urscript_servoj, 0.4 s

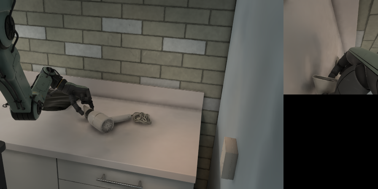R joints -17 28 71 -60 -100 23, 635 -36 50, -43 -63 -65, 82 -57 0, 23, tips 20 27 149, 20 83 150, 8 54 76, -13 52 68. Torso joints 671. Camera -589 -576 671, 91 19 -37, 23 -97 4
servoj([-0.2962, 0.4954, 1.2395, -1.0406, -1.7537, 0.3954])
rq_move(205)
set_thumb([0.020, 0.027, 0.149])
set_index([0.020, 0.083, 0.150])
set_middle([0.008, 0.054, 0.076])
set_ring([-0.013, 0.052, 0.068])
set_torso([0.671])

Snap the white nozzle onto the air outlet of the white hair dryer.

servoj([-0.2553, 0.4206, 1.3605, -1.0440, -1.7426, 0.3345])
rq_move(237)
set_thumb([0.021, 0.040, 0.146])
set_index([0.022, 0.069, 0.147])
